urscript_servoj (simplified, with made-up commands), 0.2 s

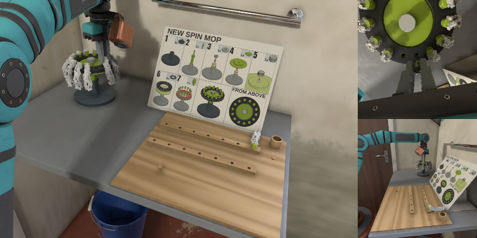R joints -12 20 70 0 90 121, 839 171 179, 0 0 -100, 95 -32 0, 13. Camera 53 -305 545, 80 20 -56, 28 -96 7
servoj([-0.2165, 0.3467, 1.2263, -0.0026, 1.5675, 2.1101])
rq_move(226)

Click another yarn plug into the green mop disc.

servoj([-0.2208, 0.3499, 1.2216, 0.0002, 1.5677, 2.1128])
rq_move(254)
